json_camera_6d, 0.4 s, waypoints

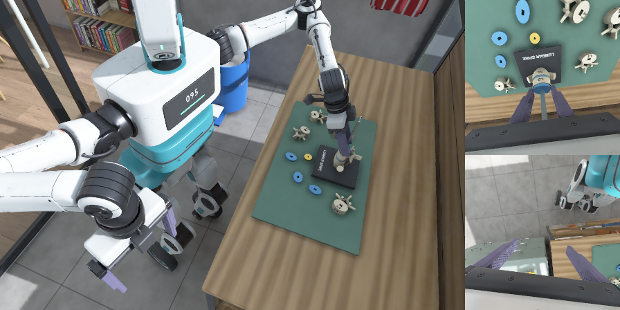R -173 204 608, -2 61 79, 60 -63 50, 128. L 375 -27 992, 39 68 62, 36 -73 57, 45. Base. Camera 889, 2 -61 -79
{"right": {"position": [-0.173, 0.204, 0.608], "rotation": [-0.803, -0.482, 0.350, 0.595, -0.629, 0.500], "gripper": 0.128}, "left": {"position": [0.375, -0.027, 0.992], "rotation": [-0.845, 0.000, 0.534, 0.363, -0.734, 0.574], "gripper": 0.045}, "base": [0.000, 0.000, 0.000]}

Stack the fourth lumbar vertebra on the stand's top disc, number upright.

{"right": {"position": [-0.173, 0.205, 0.608], "rotation": [-0.803, -0.482, 0.350, 0.595, -0.629, 0.500], "gripper": 0.128}, "left": {"position": [0.375, -0.027, 0.993], "rotation": [-0.845, -0.002, 0.534, 0.365, -0.732, 0.575], "gripper": 0.066}, "base": [0.000, 0.000, 0.000]}
